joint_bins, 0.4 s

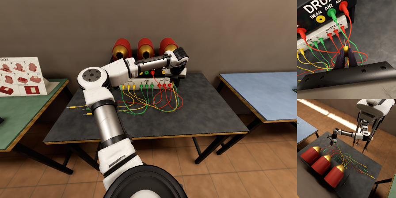R joints -32 107 86 100 -83 -74 -57, 818 -201 988, 47 -13 -87, -26 -97 0, 12. Torso joints 581. Base. Head -4 44. Camera 252 -5 1377, 72 -5 -69, -6 -100 0

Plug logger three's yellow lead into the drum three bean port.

141 124 140 92 138 121 111 0 128 128 128 128 128 128
